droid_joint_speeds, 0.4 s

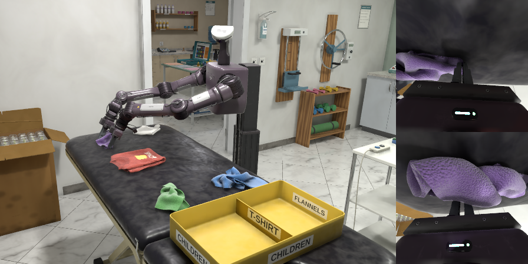R joints 67 15 -50 31 -50 -26 61, 774 -182 858, 50 18 -85, -27 96 5, 9. L joints 66 -5 -58 34 -46 -45 91, 719 -34 855, 48 -8 -87, 5 100 -6, 3. Torso joints 722. Base. Camera 724 1973 1576, -24 -92 -31, -97 25 2

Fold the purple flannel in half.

[-0.01, 0.01, 0.00, 0.03, 0.00, -0.01, 0.02, 0.93, 0.01, -0.01, 0.01, -0.02, 0.00, 0.00, -0.01, 0.98, 0.000, 0.000, 0.000, 0.000]
